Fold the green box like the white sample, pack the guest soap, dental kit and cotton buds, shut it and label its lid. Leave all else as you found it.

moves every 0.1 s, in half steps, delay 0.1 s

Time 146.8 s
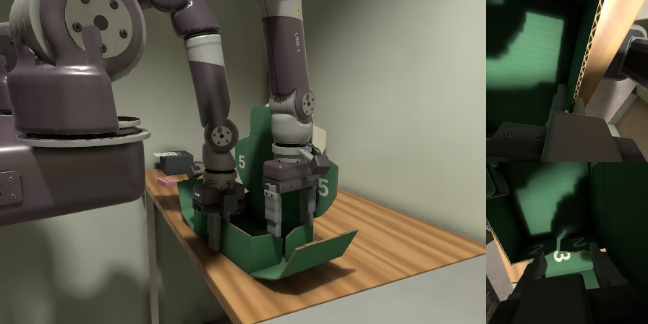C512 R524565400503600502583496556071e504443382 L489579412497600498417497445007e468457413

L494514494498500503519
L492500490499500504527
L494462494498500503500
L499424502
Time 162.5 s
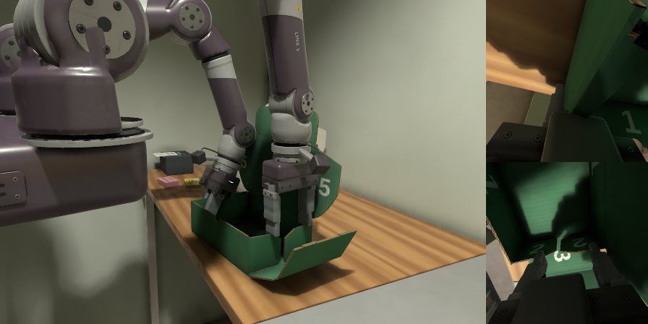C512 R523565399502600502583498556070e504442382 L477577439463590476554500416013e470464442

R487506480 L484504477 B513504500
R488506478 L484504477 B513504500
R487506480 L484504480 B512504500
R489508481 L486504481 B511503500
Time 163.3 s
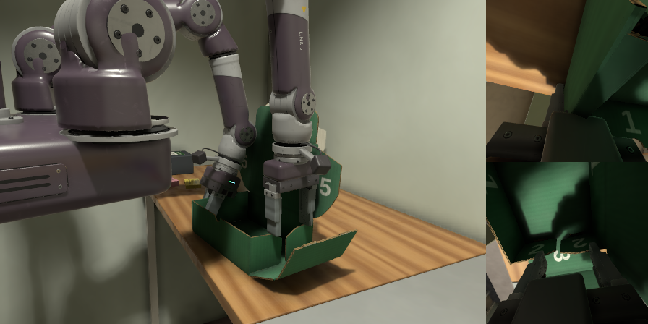C512 R523565400502600502583497556070e508440386 L478577439463590476554500416013e476462445

R497504498 L495498497496500507509
R497508498 L492494495491500513500
L488502492488500518500
L487510491486500522509
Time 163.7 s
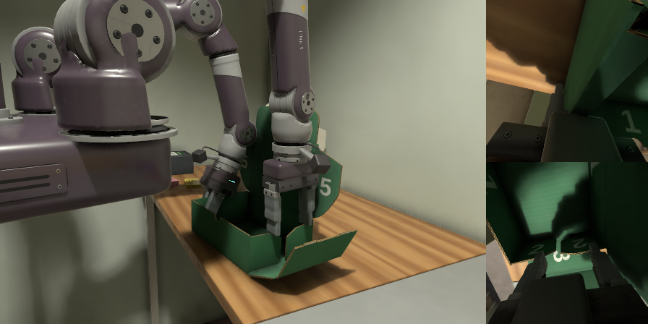C512 R523565400502600502583498556070e508440386 L477576439462589475554500416014e476462445

R498510499 L485516490484500525500
L487522491484500525500
L488522492484500525500
L485522490483500527500
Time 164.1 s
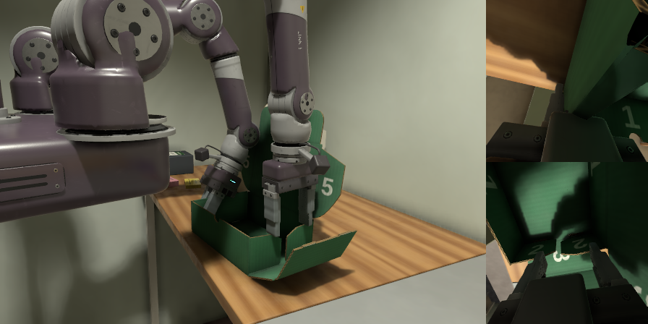C512 R523565400503600502583496556070e508440387 L476576438457586472554500416014e476464446

L484522492484500525500
Le525556514
Le523556515
hold
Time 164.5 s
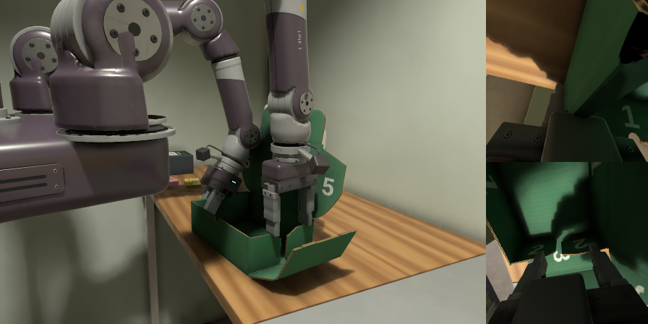C512 R523565400503600502583497556070e508440386 L476576438456585472554500416015e476464446

hold
hold
hold
hold
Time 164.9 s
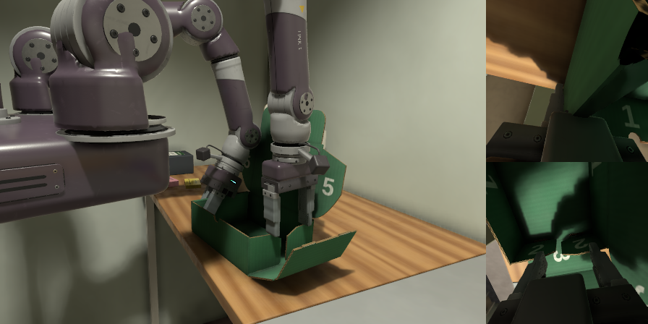C512 R523565400503600502583497556070e508440386 L476575438456585471554500416014e476464446

R498508503 L492522495490500515510
R497500505499502502497 L495522497496500507505
R498462496501510503496 L498520499500500500500
R505426482502522501500 L499514502502502497500
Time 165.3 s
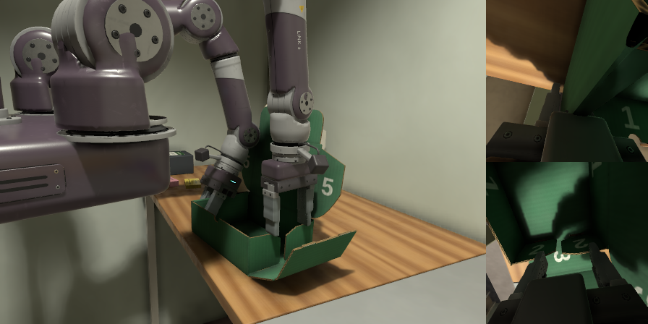C512 R522564400502600502583497555067e508440387 L477576438459587473554500416019e476463446

R513438458504548505497 L497510501500502500500
R519472438505572508500
R521494430503582509497
R521502428503584509500
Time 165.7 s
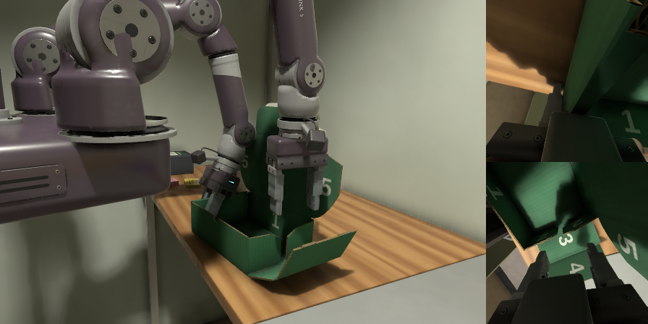C512 R525553392500600504597499526063e505430376 L477577439463590476554500416019e476462445

R519506427503586509497
R520504425502586511500
R520504425501584513497
R521510428501584513500
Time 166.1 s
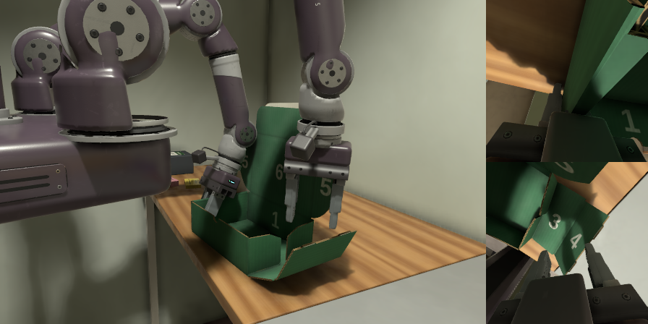C512 R529553377496600508593507465057e510430364 L477577439462589476554500416019e476462445

R519528434502578516497
R517552442504568517500
R510584466507542514497e530534472 Le516506505
R502600489511516509500e554592476 Le514506504
